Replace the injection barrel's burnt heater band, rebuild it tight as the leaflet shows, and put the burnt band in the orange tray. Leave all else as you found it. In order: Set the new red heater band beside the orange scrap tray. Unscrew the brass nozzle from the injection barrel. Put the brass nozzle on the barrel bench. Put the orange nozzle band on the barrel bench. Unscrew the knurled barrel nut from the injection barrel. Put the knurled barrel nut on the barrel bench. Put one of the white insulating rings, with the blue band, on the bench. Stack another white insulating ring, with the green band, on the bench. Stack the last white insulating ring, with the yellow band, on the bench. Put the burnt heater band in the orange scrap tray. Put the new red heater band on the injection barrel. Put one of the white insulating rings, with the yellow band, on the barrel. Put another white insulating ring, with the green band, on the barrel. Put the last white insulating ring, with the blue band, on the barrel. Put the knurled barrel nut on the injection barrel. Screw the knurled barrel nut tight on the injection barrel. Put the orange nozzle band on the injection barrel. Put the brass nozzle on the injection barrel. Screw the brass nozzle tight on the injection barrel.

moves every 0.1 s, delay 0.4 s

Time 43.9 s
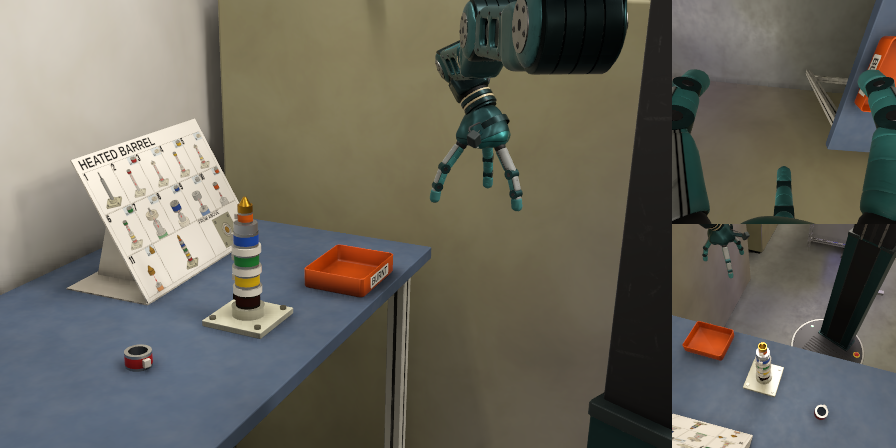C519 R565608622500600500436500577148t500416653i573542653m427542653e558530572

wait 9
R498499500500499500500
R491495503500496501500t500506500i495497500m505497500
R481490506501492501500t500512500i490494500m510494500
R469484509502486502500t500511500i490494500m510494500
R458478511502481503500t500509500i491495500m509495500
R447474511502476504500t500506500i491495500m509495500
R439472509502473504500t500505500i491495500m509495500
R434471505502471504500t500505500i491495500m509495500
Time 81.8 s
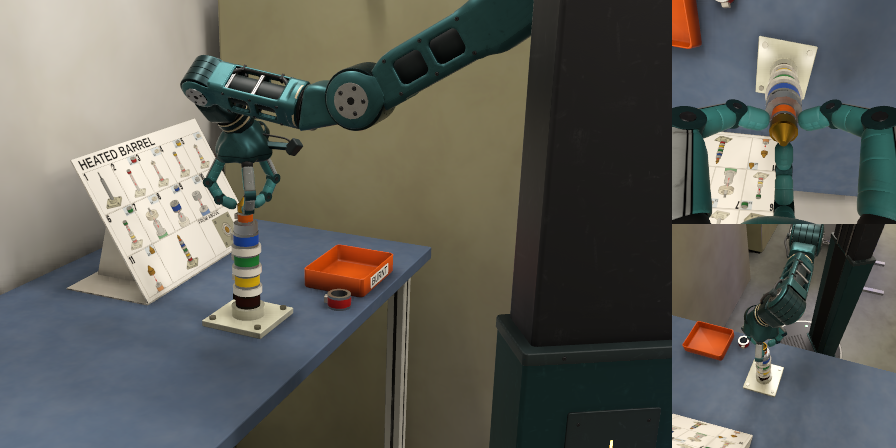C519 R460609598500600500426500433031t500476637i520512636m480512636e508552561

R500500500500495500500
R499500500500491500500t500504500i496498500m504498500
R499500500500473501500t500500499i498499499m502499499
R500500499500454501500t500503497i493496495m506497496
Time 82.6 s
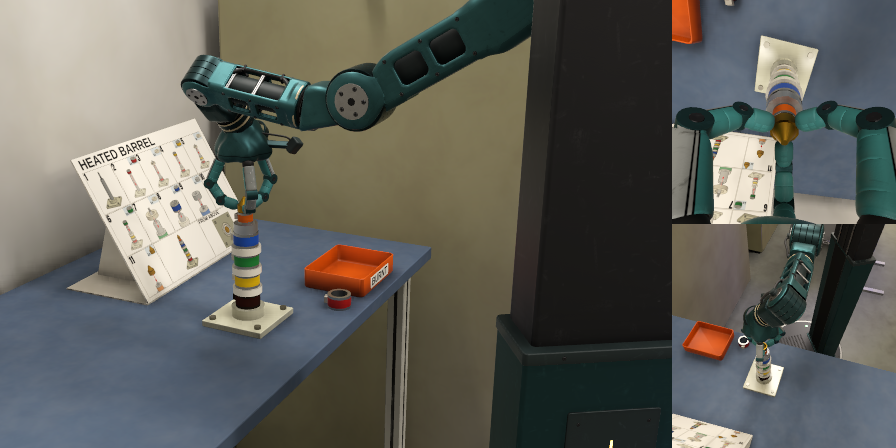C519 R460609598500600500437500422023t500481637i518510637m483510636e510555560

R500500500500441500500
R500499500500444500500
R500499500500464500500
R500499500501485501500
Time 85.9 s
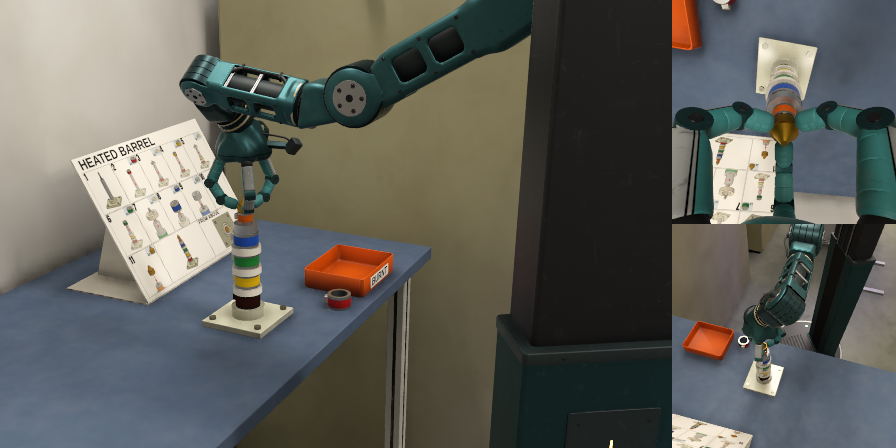C519 R460609598500600500429500430023t500481637i518510637m483510636e509552561

R500499500501441501500
R500499500501441501500
R500499500500445501500
R500499501500464500500
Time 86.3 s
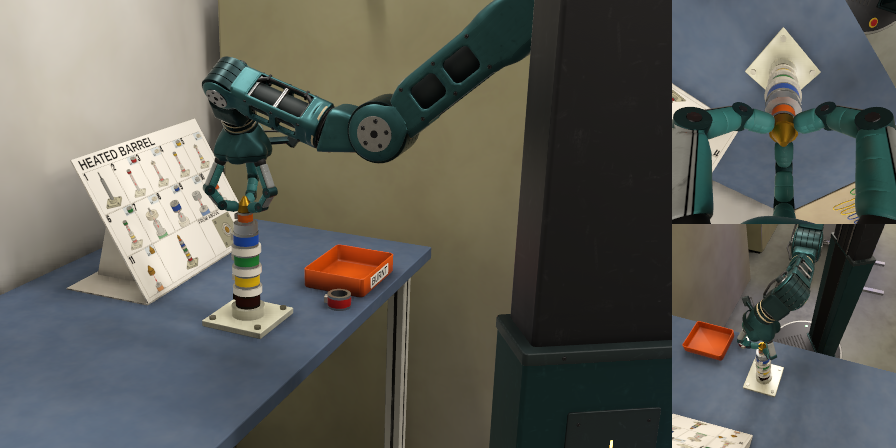C519 R460609598500600499493499400021t500481635i516509635m484509635e518565556

hold
hold
R500499500500500500500
hold
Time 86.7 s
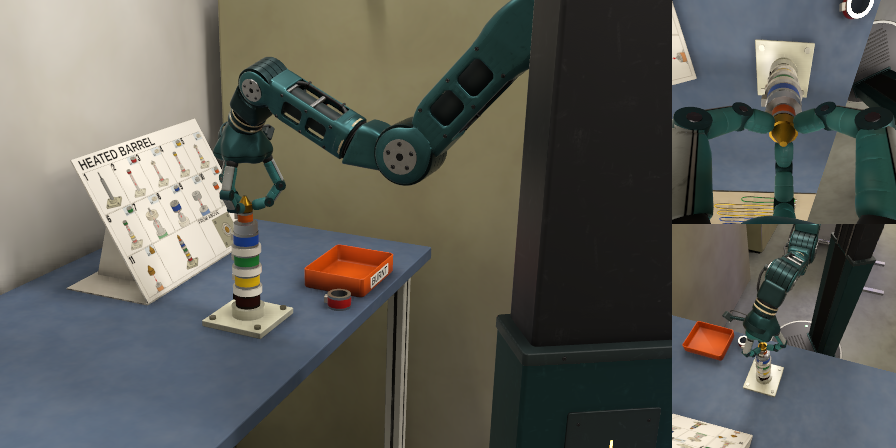C519 R460609598500600500568500427021t500481635i516509635m484509635e528573557

hold
R500499500500501500500t500505497i492495495m507496495
R500499500500503500500t500502499i497498499m503498499
R500499500500505500500t500499500i501500500m499500500
R500500500500509500500t500498500i501501500
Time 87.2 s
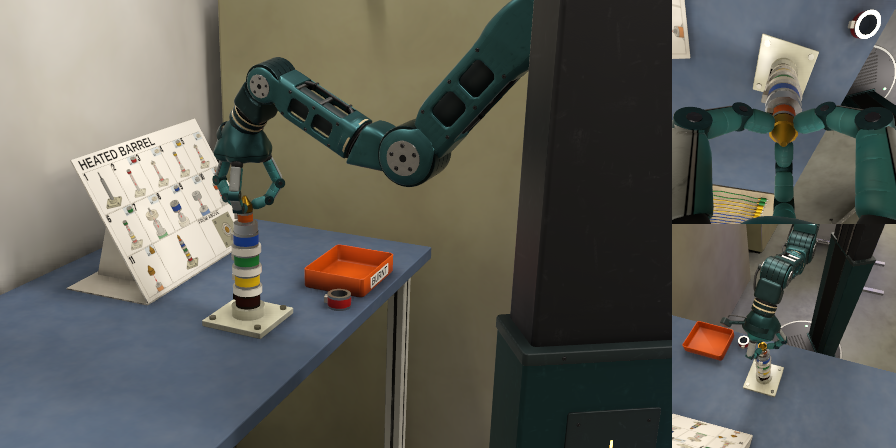C519 R460609598500600500577500436021t500481635i516509635m484509635e529573558

R500500500500527500500i502501499m498501499
R500500500500546500500t500498500
R500500500500557499500t500498500m498501500
R500501500500559499500
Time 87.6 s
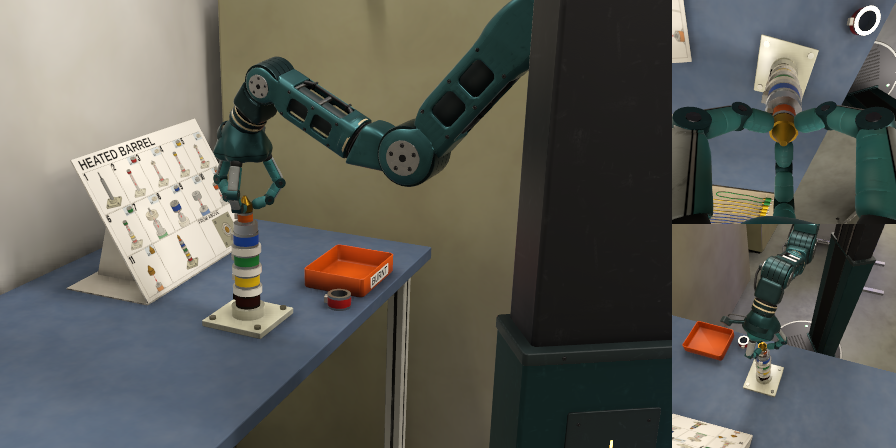C519 R460609598500600500574500432024t500480636i517510636m483510636e529573557

R499500500500559500500i501501500
R500500500500559500500i501501501
R500499500500559499500t500499501
R500499500500555499500i501501501m499500501
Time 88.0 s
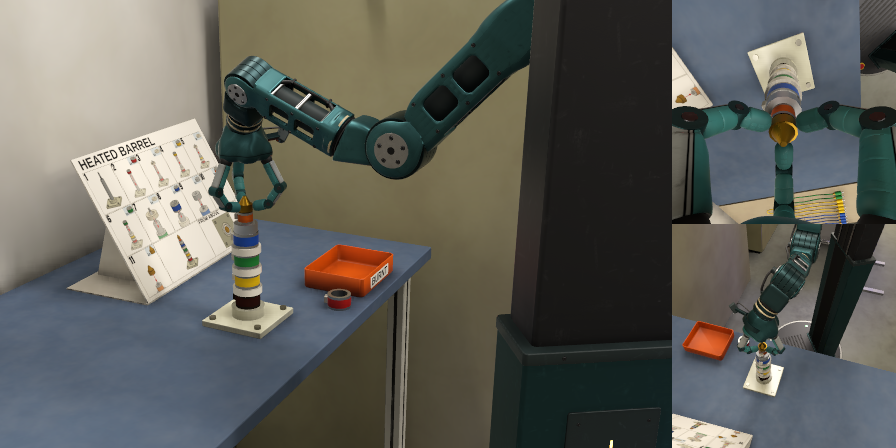C519 R460609598500600499519499402028t500478636i519511635m481511635e523570556

R500499501501536499500
hold
hold
hold
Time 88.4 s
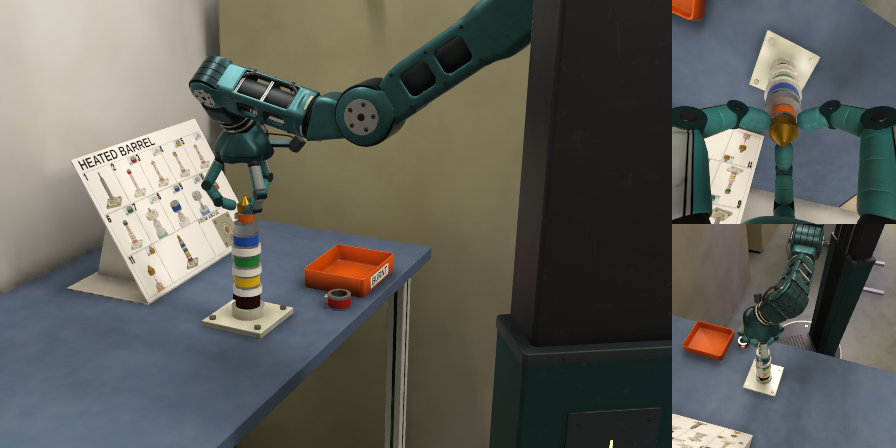C519 R460609598500600499440499420029t500477636i520511636m480511636e512558559

Rt500503500i498499500m502499500
R500500500499497500500t500505500i496498500m504498500
R500500500500495500500t500505500m504497500
R500500500500490500500t500504500i496498500m504498500
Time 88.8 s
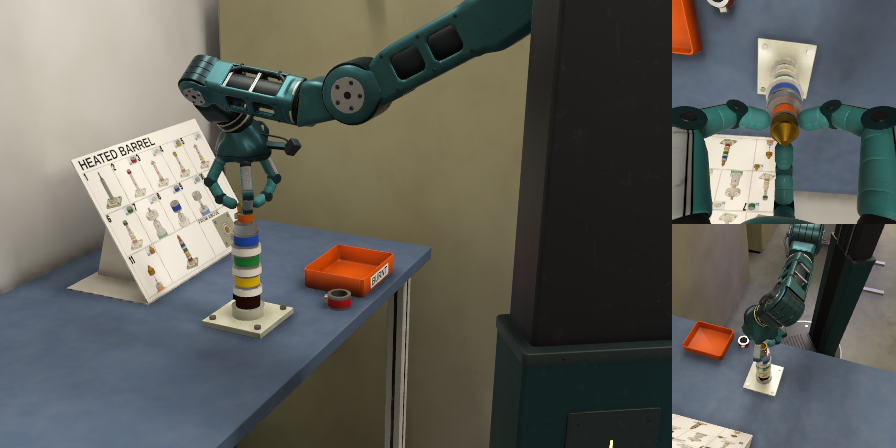C519 R460609599500600500424500435031t500476636i520512636m480512636e508551561

R500500499500473501500t500500499i498499499m503499498
R500501499499454501500t500503496i493496495m507496495
R501501499500443500500t500507494i489494492m511494492
R501500500501441500500t500508495
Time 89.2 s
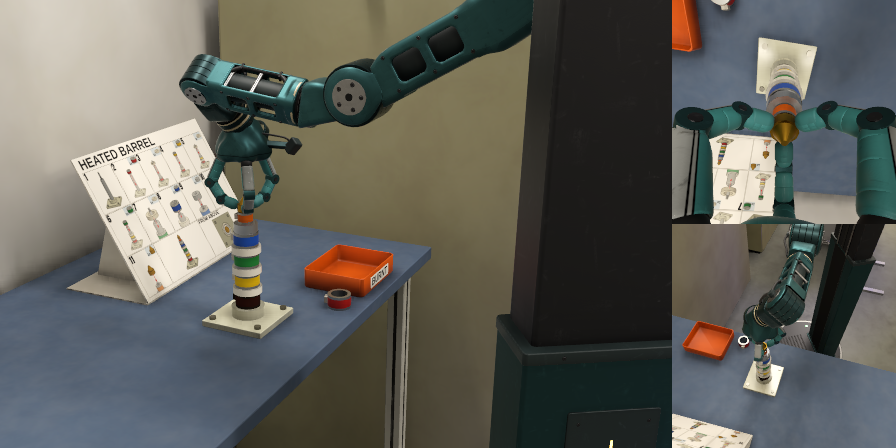C519 R460609599500600500427500431023t500481637i518510636m482510637e508551561

R501499500501441500500
R500499500500441500500
R500499500500441501500
R500499501500445501500
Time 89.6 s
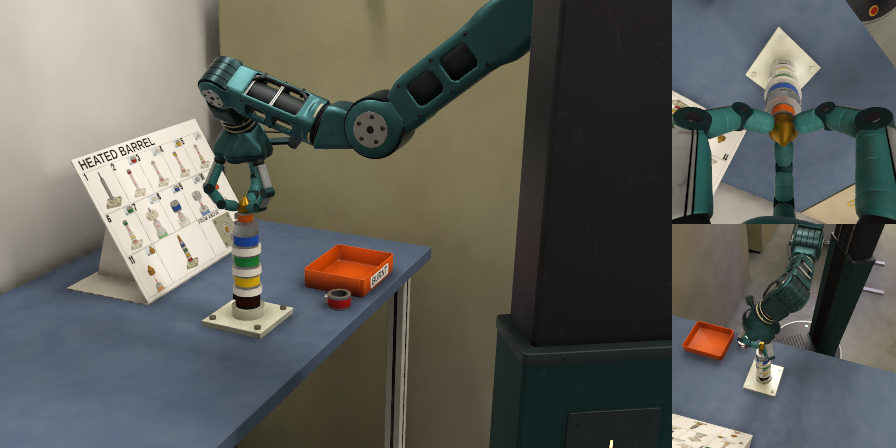C519 R460609598500600499483499401021t500481635i516509635m484509636e516562557

R500499501501464501500
hold
hold
Rt500504498i494496496m506496496
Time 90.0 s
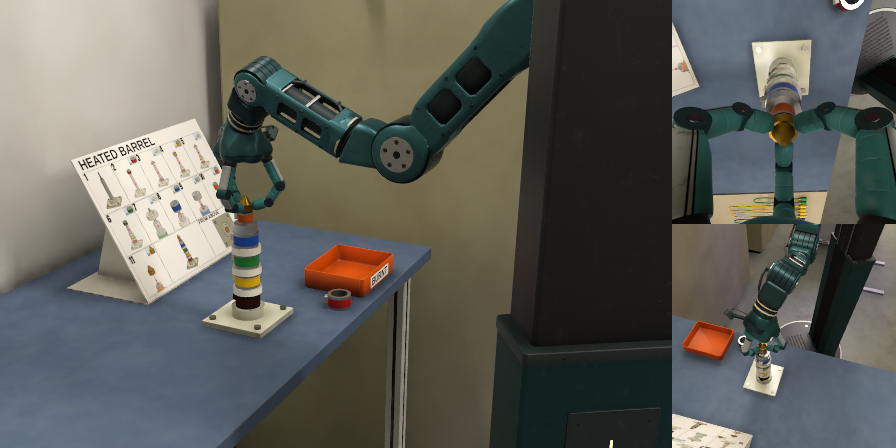C519 R460609598500600499561499421021t500481635i516509635m484509636e526571556

Ri495497497m505497497
R500499500500501500500t500501499i498499499m502499499
R500500500500503500500t500499500i501500500m499500500
R500500500500505500500
R500500500500510500500t500498500i501501500m499501500
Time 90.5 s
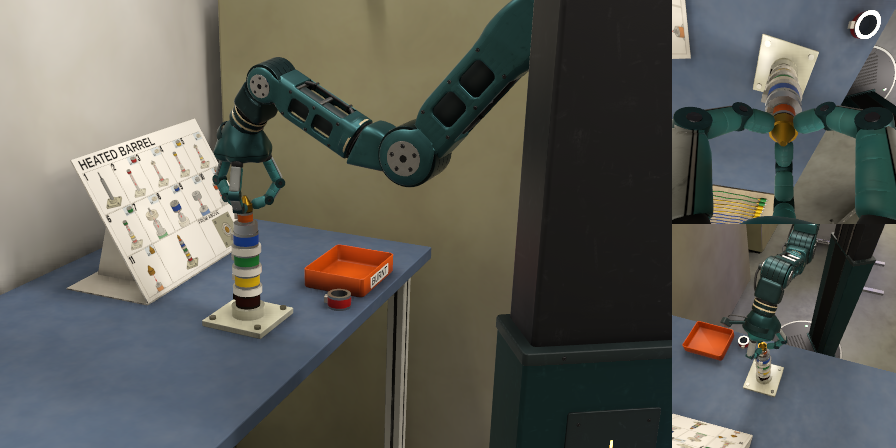C519 R460609598500600500577500436021t500481636i516509635m484509636e529573557

R500500500499527499500t500498500i502501500m498501500
R500500500499546499500t500498499m498501499
R500500500500556500500
R499500500501559500500t500499500m499501500
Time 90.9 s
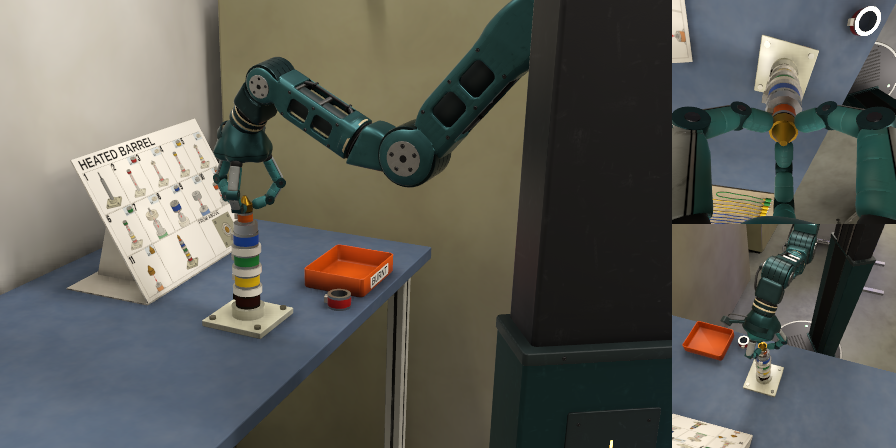C519 R460609598500600500574500432024t500480636i518510636m482510636e529573557

R500500500500559499500t500499501i501501500
R500500500500559499500
R500500500500559499500
R500499500501555500500
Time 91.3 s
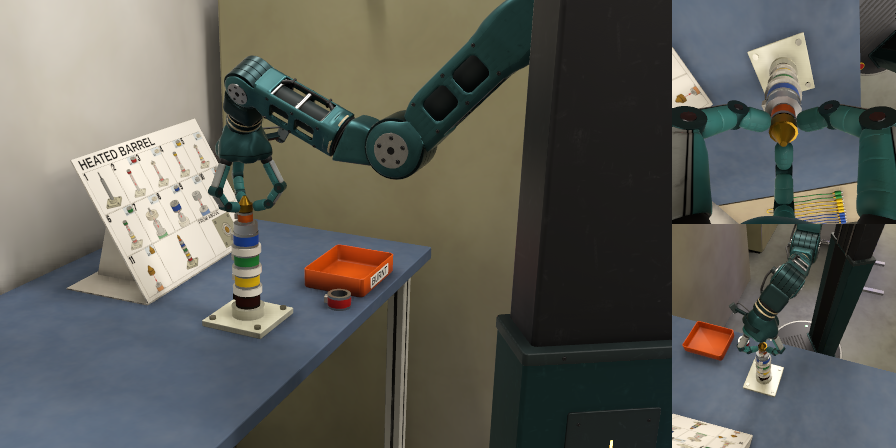C519 R460609598500600499519499402028t500477635i519511636m481511635e523570556

R500499501501536500500
hold
hold
R501499500499500500500
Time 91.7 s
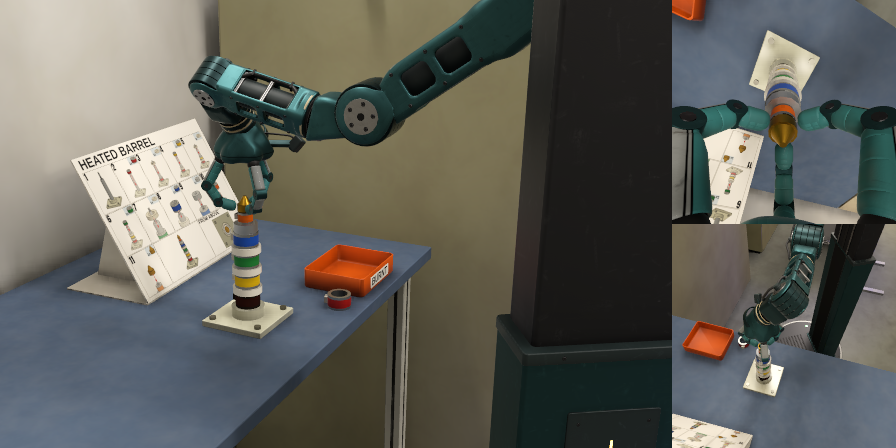C519 R460609598500600499440499420030t500476636i520512636m480511636e512558559

hold
R500500500500500500500
Rt500503500i498499500m502499500
R500500500500499500500t500505500i496498500m504498500
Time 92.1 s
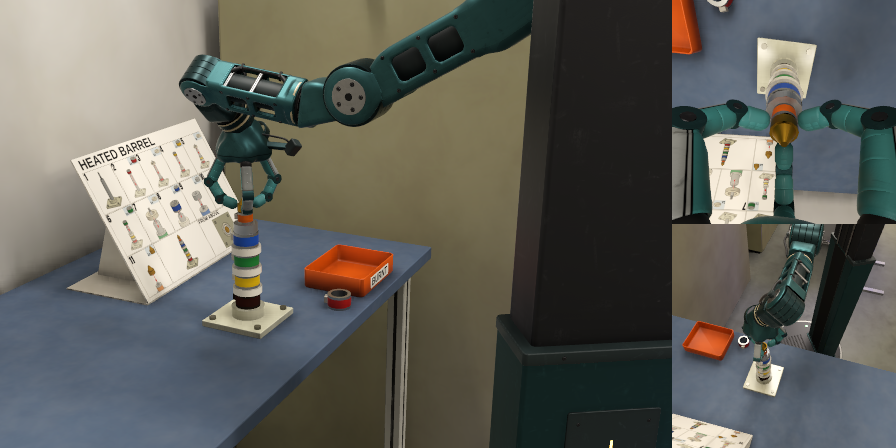C519 R460609598500600500424500435030t500476636i520512636m480511636e508551561

R500500500500497500500t500505500
R500500500500495500500t500504500i496498500m501499500
R500500500500491500500t500500499i498499499m502499499
R500500500500473500500t500503497i494497496m507496496
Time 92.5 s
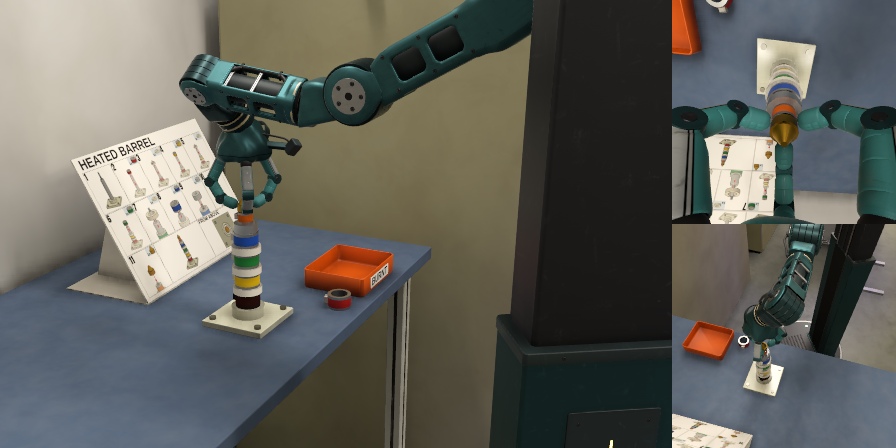C519 R460609598500600500424500435028t500478636i519511636m481511636e508551561

R500501500500454500500t500505496i492496494m509495494
R500500500500443500500
R501499500500441500500t500505497i491495495m508495495
R501499500500441501500t500506496i490494493m509495494
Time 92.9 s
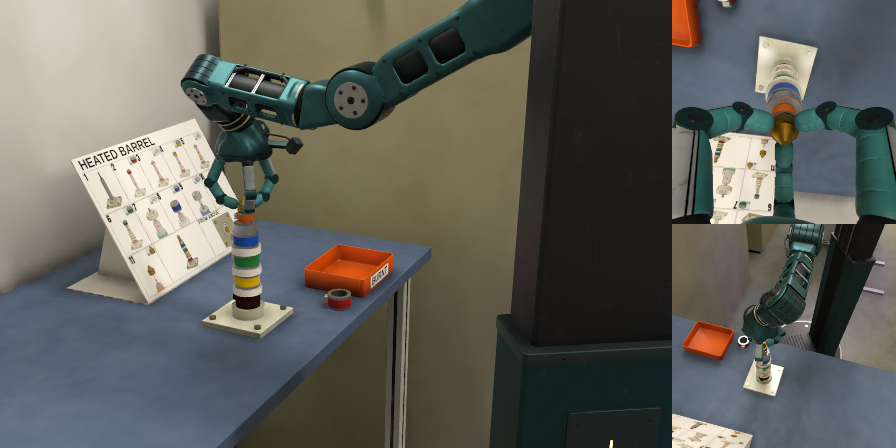C519 R460609598500600500432500427023t500480636i517510636m482510636e509552561

R501500500500441501500t500507496m510494494
R501500500500441501500
R500499500501445501500
R500499501501464501500m510494493
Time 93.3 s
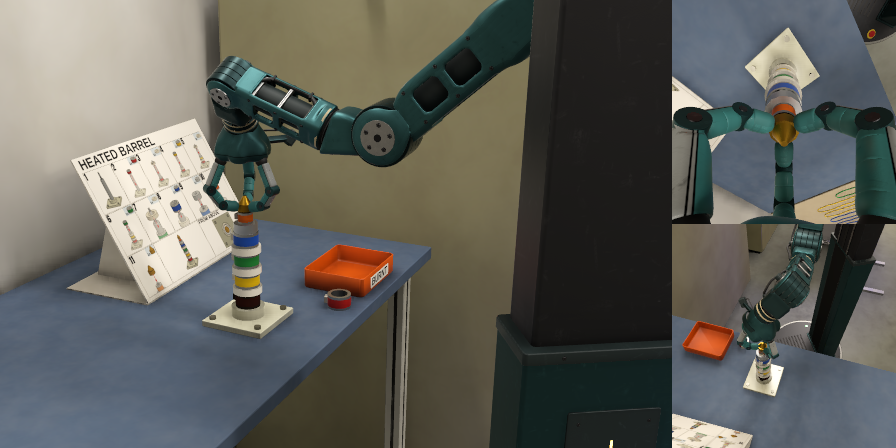C519 R460609598500600499504499400021t500481635i516509636m484509635e518565556

hold
hold
hold
R500500501499502500500t500503498i495497497m505497497
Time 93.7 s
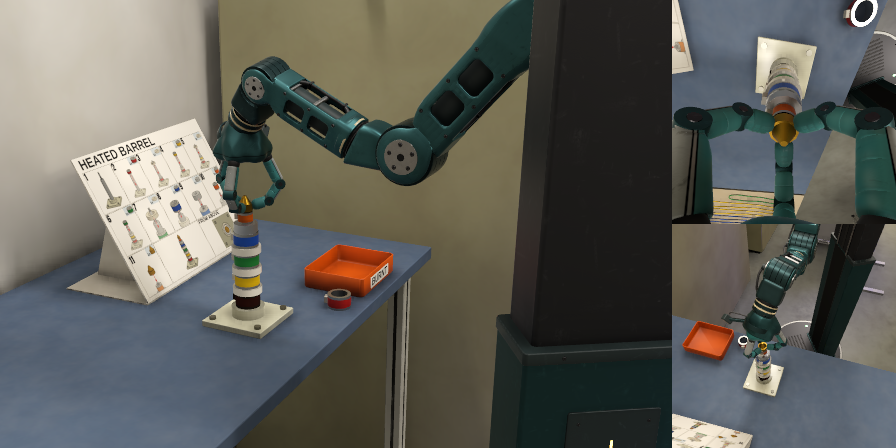C519 R460609598500600500573500432021t500481635i516509636m484509635e528572557

R500500500499503500500t500499500i499500500m501500500
R500500500500504500500i501500500m499500500
R500500500500509499500t500498500i502501500m499501500
R500500500500527499500t500498500i502501500m498501500
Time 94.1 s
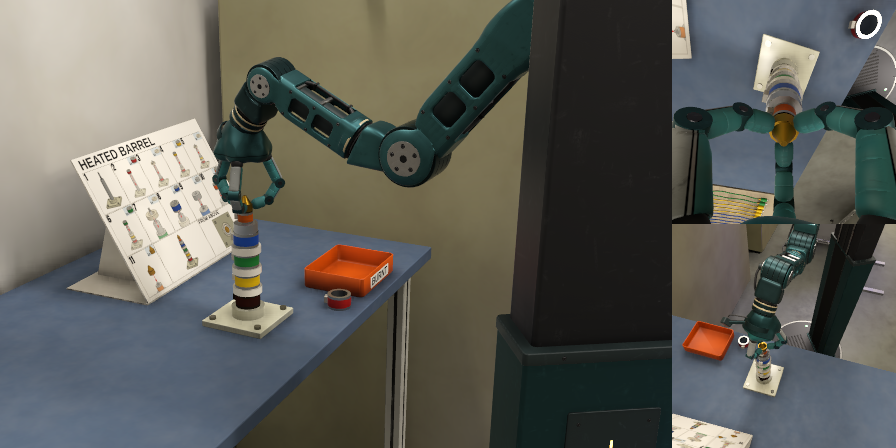C519 R460609598500600500577500436021t500481636i516510636m484509635e529573557

R500500500500546499500t500497500i502501500
R500501500500557500500t500498500
R500500500500559500500m499501500
R500500500500559500500i501501500
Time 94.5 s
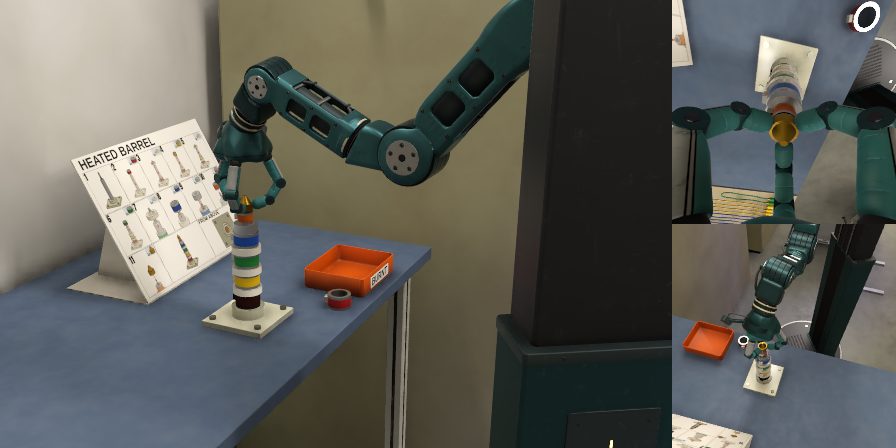C519 R460609598500600500569500428025t500479636i518510636m482510636e528573557

R500499500501559499500
R499499500501559499500
R499499500500555499500
R500499501500536500500m499500500
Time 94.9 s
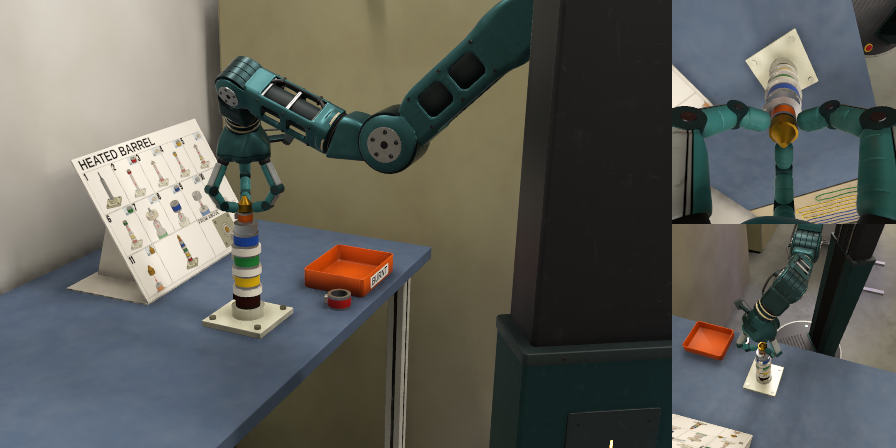C519 R460609598499600499498499400029t500477636i520511636m481511636e521568556

R501499501
R501500500500502500500
hold
hold
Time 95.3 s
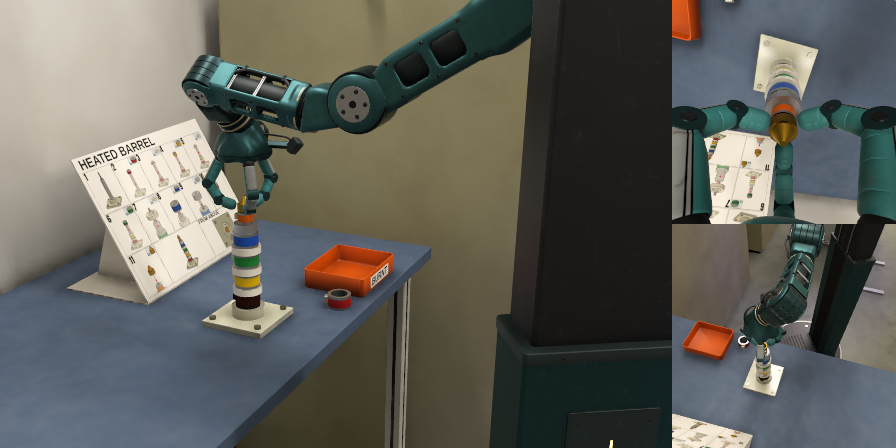C519 R460609598500600500428500431030t500477636i520512636m480511636e509554560

R500501500500499500500t500502500i498499500m502499500
R500501500500497500500t500505500i496498500m504498500
R500500500500495500500
R500499500500491500500i496498500m504498500
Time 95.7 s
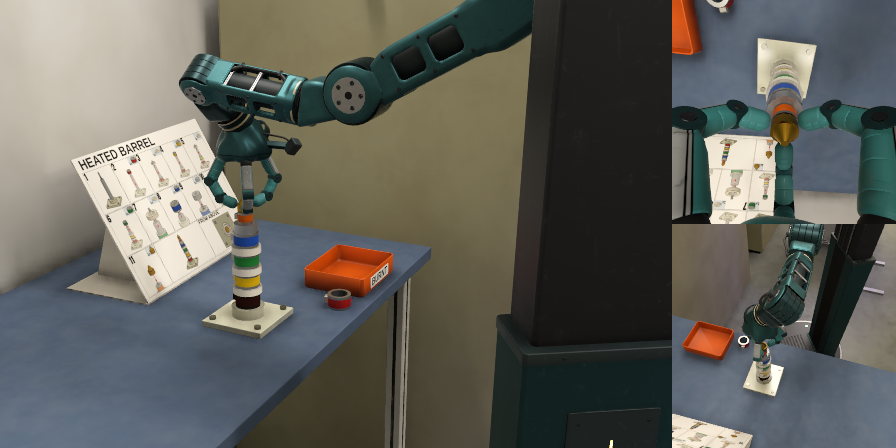C519 R460609598500600500424500435030t500477636i520512636m480512636e508551561

R500500500500473500500t500499500i499499499m502499499
R500501499500454500500t500502498i495497496m505497496
R501500499500443500500t500505496i492495494m508495494
R501500500500441500500t500506496i491495494m509495494
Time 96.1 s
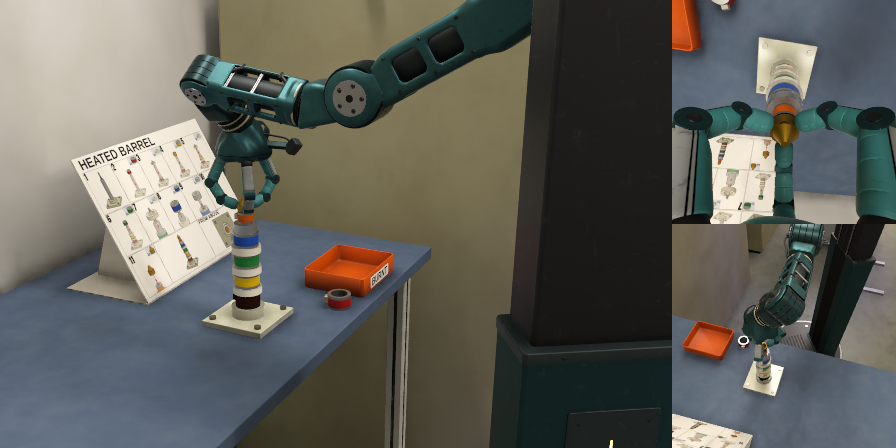C519 R460609599500600500428500431024t500481636i518510636m482510637e508552561

R501499500500441500500t500507496i490494494m509495494
R501499500500441501500i490494493
R501499501500441501500
R501499501500445501500i490494493
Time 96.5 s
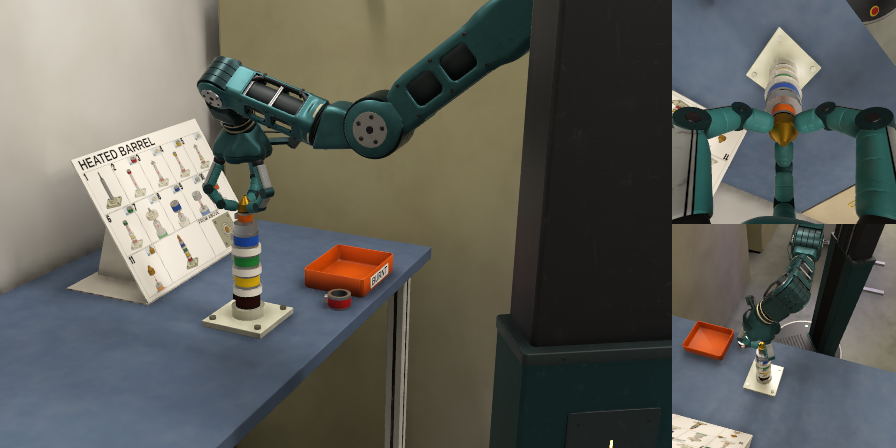C519 R460609598500600499483499401021t500481635i516509635m484509635e516562557

R500499501500464501500
hold
hold
R500499501500500500500i491494494m508495495
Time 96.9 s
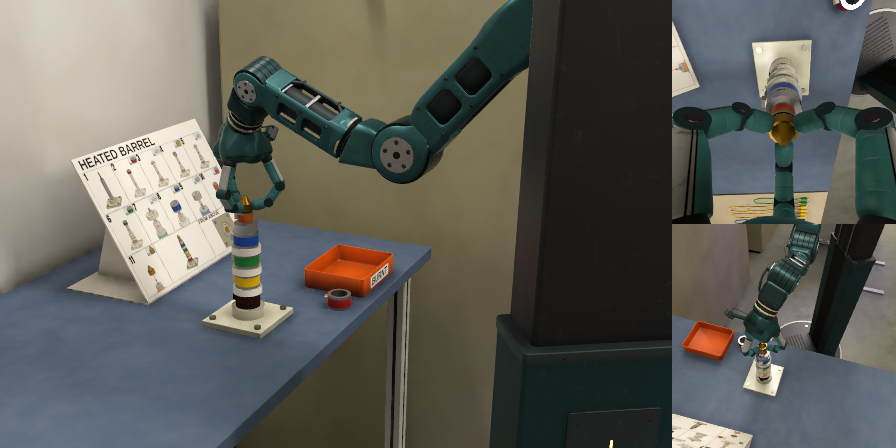C519 R460609598501600500561499421021t500481635i516509636m484509635e526571556

Ri490493493m509494494
Ri490493493
Rt500505497i492495495m507496496
R500499501500502500500t500502499i497498499m502498499
R500499501500503500500t500499500i501500500m499500500
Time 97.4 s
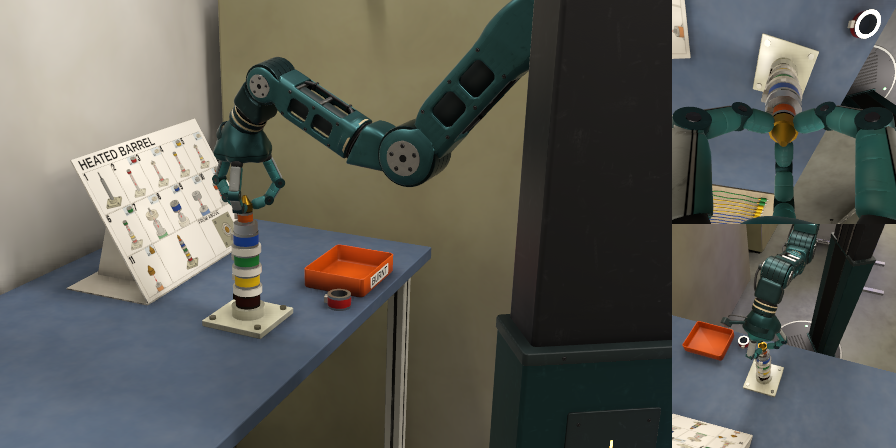C519 R460609598500600500577500436021t500481635i516509636m484509635e529573557

R500500501499505500500t500498500i501501500
R500500501499509500500t500498500i502501500m499501500
R500500500500527500500t500497500i502501500m498501500
R500500500500546500500t500498500m499501499
R500501499500557500500
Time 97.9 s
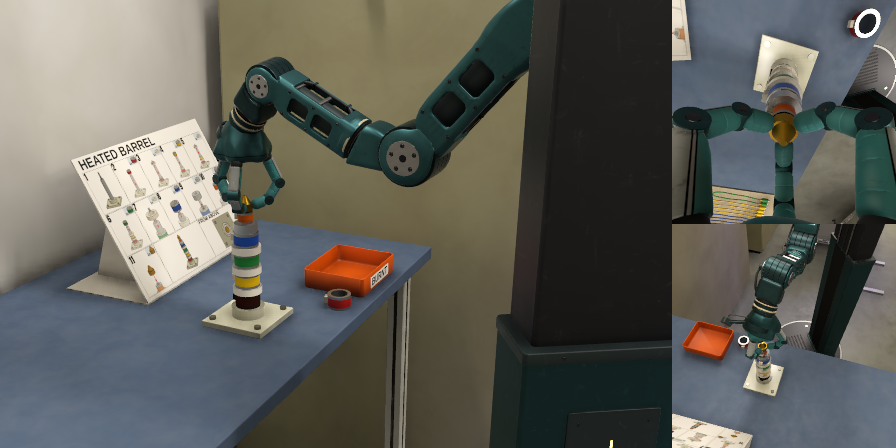C519 R460609598500600500576500435023t500480636i517510636m483510636e529573557

R499500499500559500500i501501500m499501500
R499500500500559499500
R500500500500559499500t500499501
R500500500500559499500
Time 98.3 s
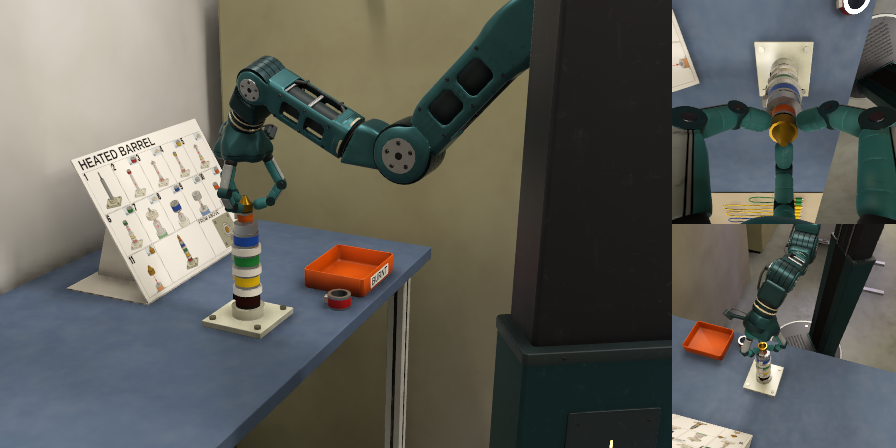C519 R461609599500600499548499412028t500477636i519511636m481511636e526571556

R500499500500555499500
R500498501501536499500
R501499501
R501500500500502500500
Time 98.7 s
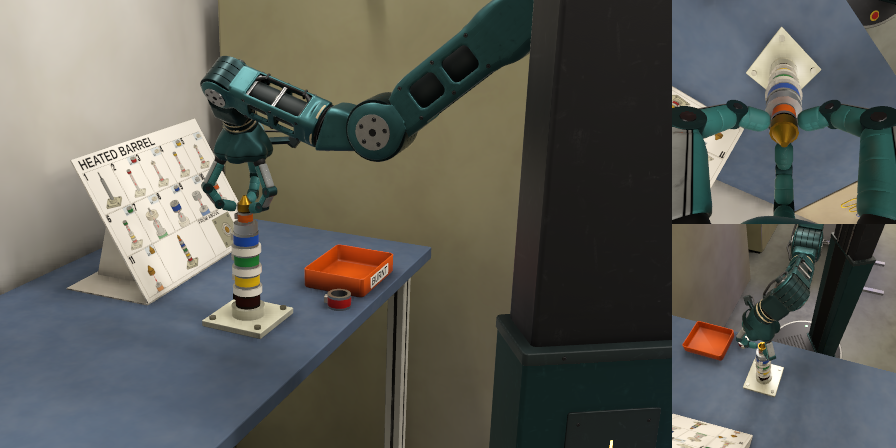C519 R460609598500600499467499405030t500477636i520512636m480511636e515562557

hold
Rt500503500i498499500m502499501
R500500500500499500500t500505500i496498500m504498501
R499501500500497500500t500505500i496498500
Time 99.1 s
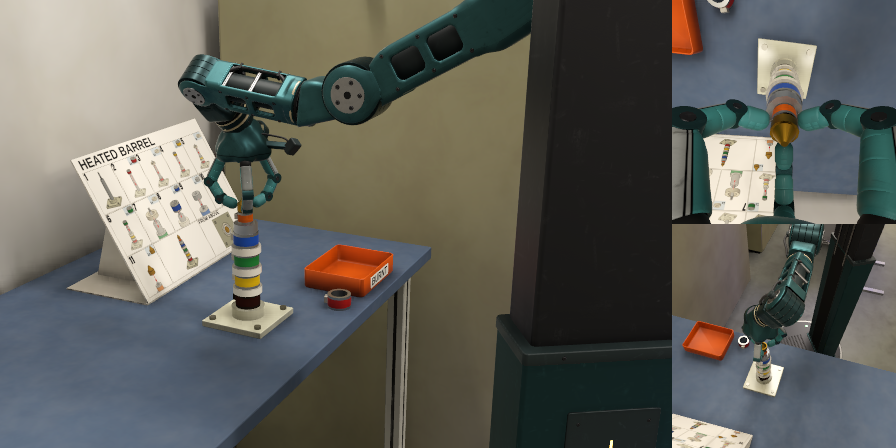C519 R460609599500600500424501435030t500476636i520512636m480512636e508551561

R499501500500495500500t500504500i496498500m501500500
R500500500500490500500t500500499i498499499m503498498
R500500499499473501500t500503497i493496495m507496495
R500501499499454501500t500506495i490494492m511494492
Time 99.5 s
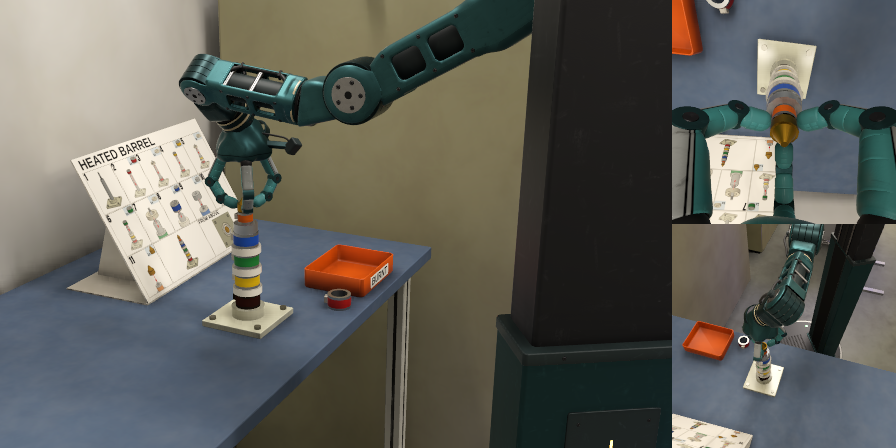C519 R461609598500600500424500435026t500479636i518511636m481511637e508551561

R500500500500444500500t500505497i493496495m508496495
R501499500501441500500t500505497i492495495m508495495
R501499500501441500500t500506496i491495494m509495494
R501499500500441501500t500507496i490494493m510494493
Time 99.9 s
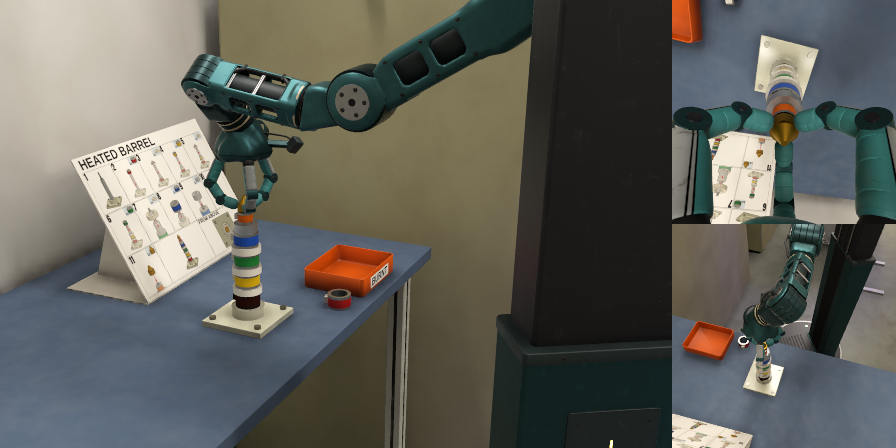C519 R460609598500600499438499422022t500480636i517510636m483510636e510555560

R501500500500441501500
R501499500500445501500
R500499500500464501500
hold
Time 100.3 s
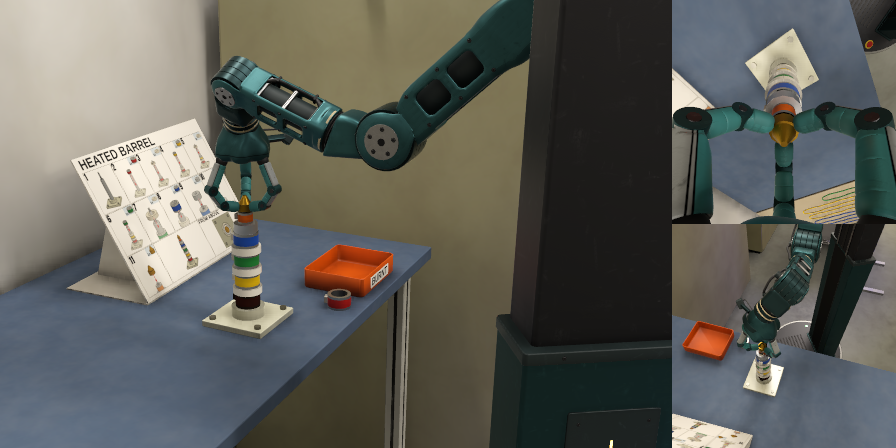C519 R460609598501600499514499401021t500481635i516509636m484509636e521568556

R500499501500497500500
Rt500504497i493496495m507496496
hold
Rt500503498i494496496m506497497
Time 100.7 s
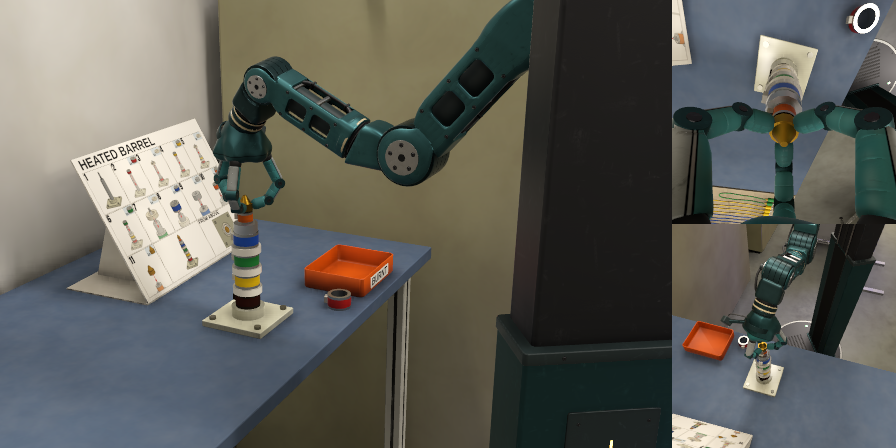C519 R460609598500600500575500434021t500481635i516509636m484509636e528573557

R500499500500502500500t500501499i498499499m502499499
R500500500500503500500t500499500i501500500m500500499
R500500500500504500500t500499500m499501500
R501500500500509500500t500498500i501501500m499501500
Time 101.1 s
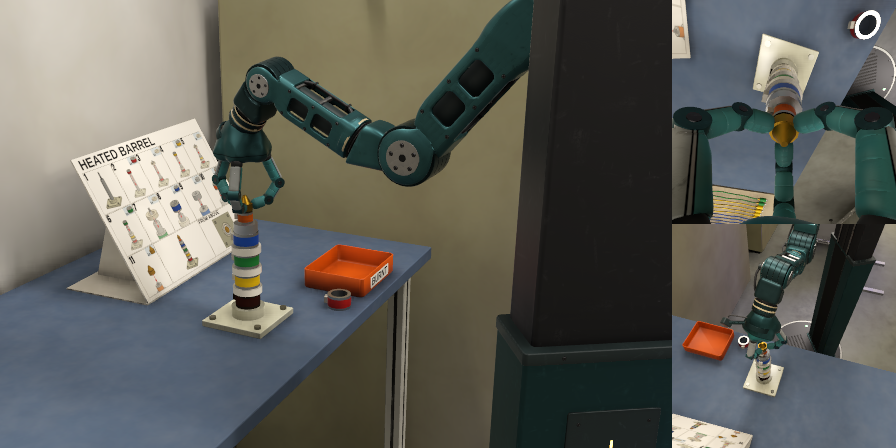C519 R460609598500600500577500436021t500481635i516509636m484509636e529573558

R501500500500527500500t500497500i502501500m498501500
R500500500499546500500
R500500500500557500500
R499500499500559500500i501501500m499501500
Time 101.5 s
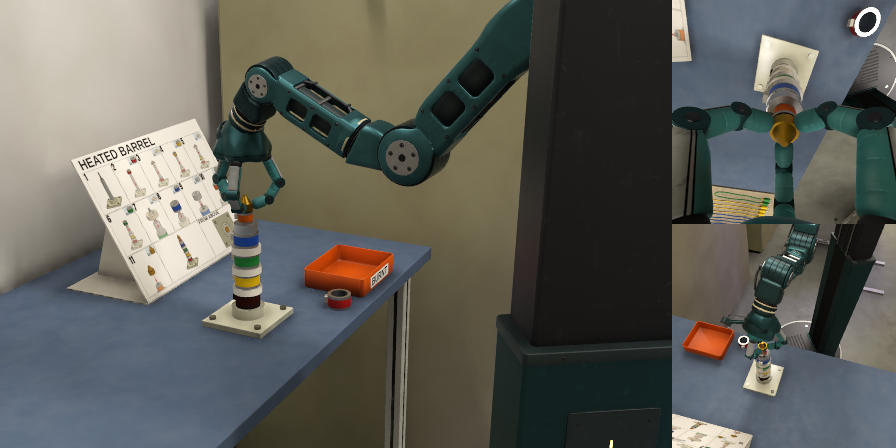C519 R460609598500600500575500434024t500480636i517510636m482510636e528573557

R499500499500559499500
R499500500500559499500t500499501
R500500501500559499500
R500500501501555499500
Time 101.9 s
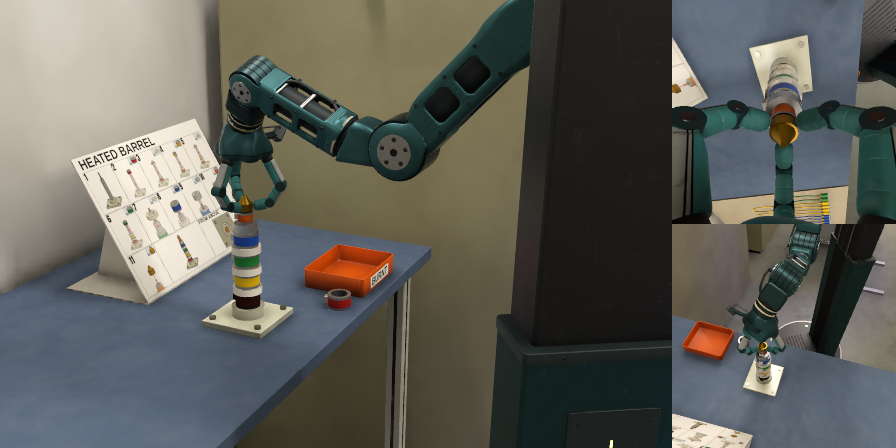C519 R460609599500600499529499404028t500477636i519511636m481511636e523570556

R501499501501536499500i501500500
hold
hold
hold
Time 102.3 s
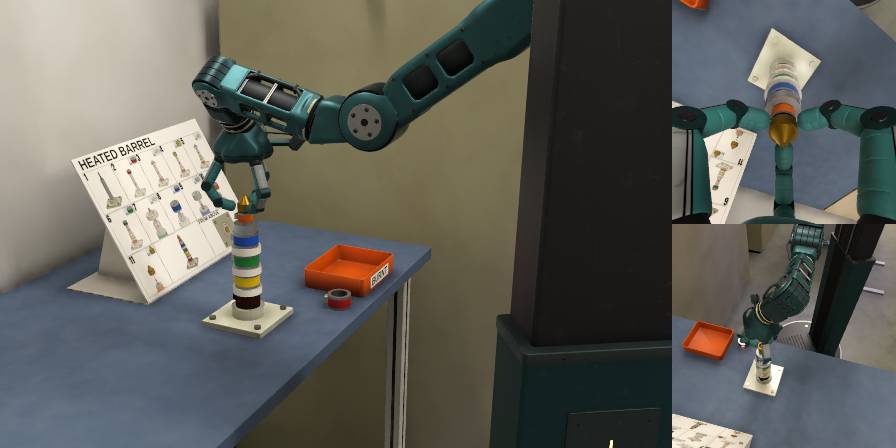C519 R460609598500600499449499414030t500476636i520511636m480512636e512558559

Rt500505500i496498500m504498500
R500500500500498501500
R499500500500495501500t500505500i496498500m504498500
R500500500500490500500t500499500i499500500m501500500
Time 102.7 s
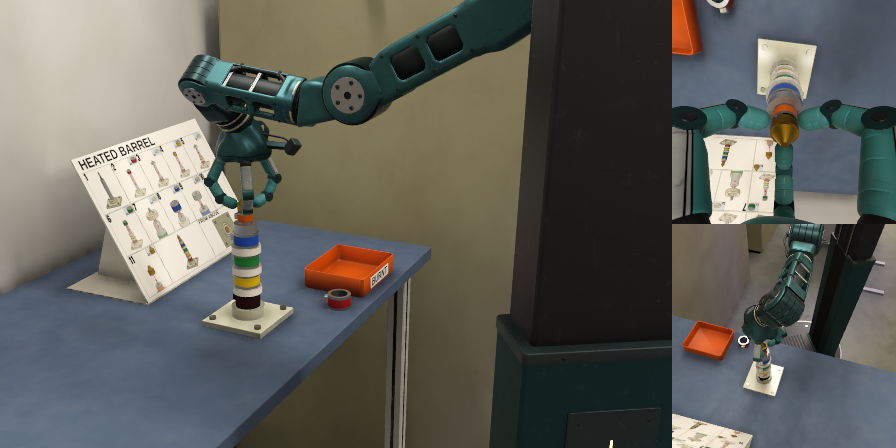C519 R460609598500600500424500435031t500476637i520512636m480512636e508551561

R500500500500473500500t500502498i496498497m504498497
R500500499499454500500t500505496i493496495m507496495
R501500499500443500500t500504497
R501499500500441500500t500504498i493496496m507496496
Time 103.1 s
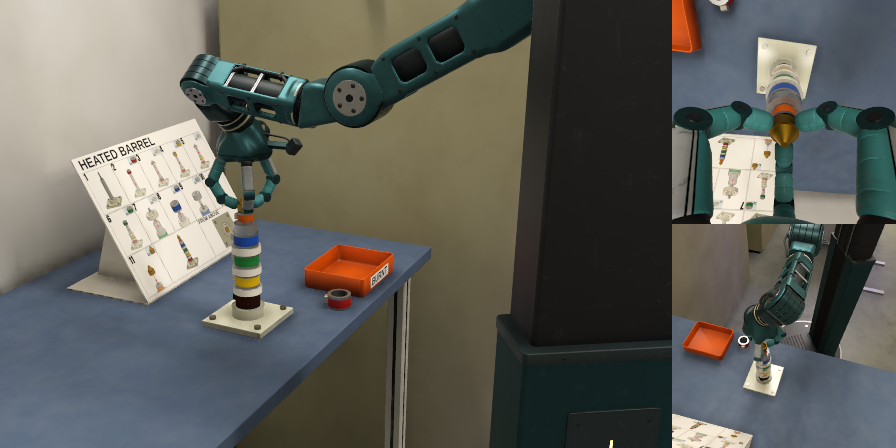C519 R460609599500600500426500432024t500480637i517510636m483510637e508552561

R501499500501441501500t500505497i492495495m508496495
R501499500500441501500t500506496i491495494m509495494
R501499500500441501500t500507496i490494493m510494493
R501499500500445501500
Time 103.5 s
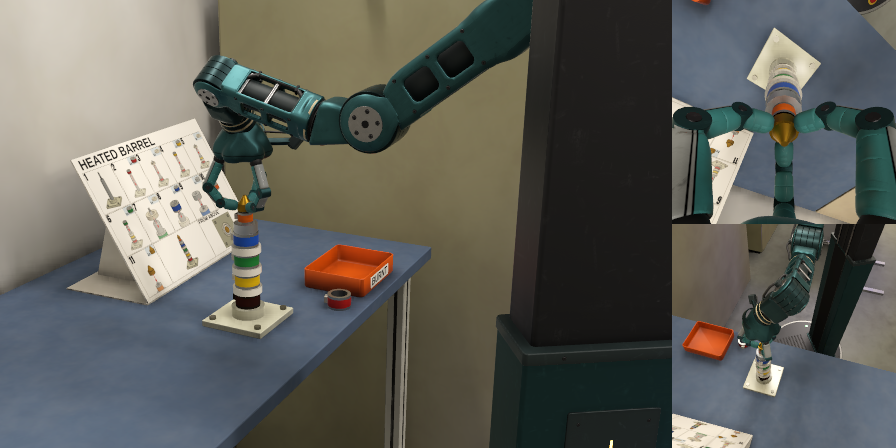C519 R460609598500600499473499404022t500481635i517510635m484509635e516562557

R501499501500464501500
R500499501500485501500
hold
hold
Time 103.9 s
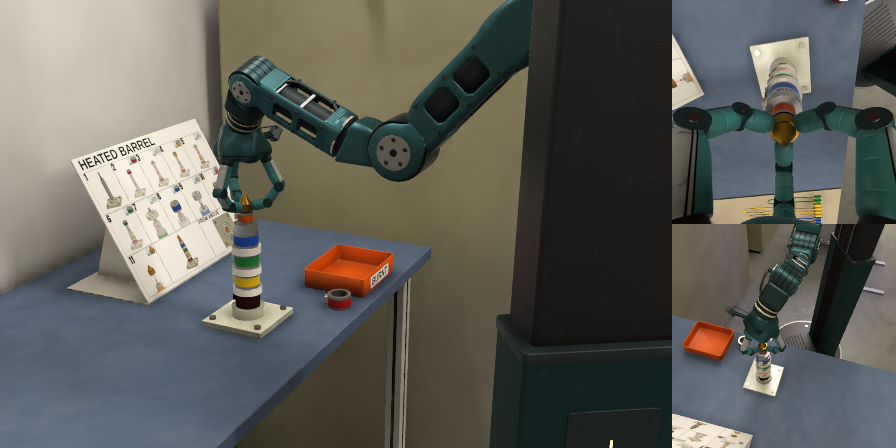C519 R460609598501600499553499415021t500481635i516510635m484509635e526571556

Rt500504497i493496496m506496496
Ri493496495m507496496
R500499501500501500500t500502499i496498498m504498498
R500499501500502500500t500501500i499500500m501500500
